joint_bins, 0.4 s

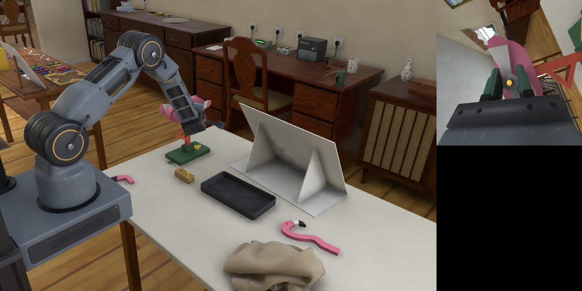R joints -3 53 99 -48 -61 -62, 652 156 1001, 70 69 -16, -20 -1 -98, 28. Torso joints 585. Base. Camera -228 -827 1556, 63 62 -47, 70 -71 1

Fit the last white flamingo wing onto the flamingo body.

124 129 128 134 126 122 0 128 128 128 128
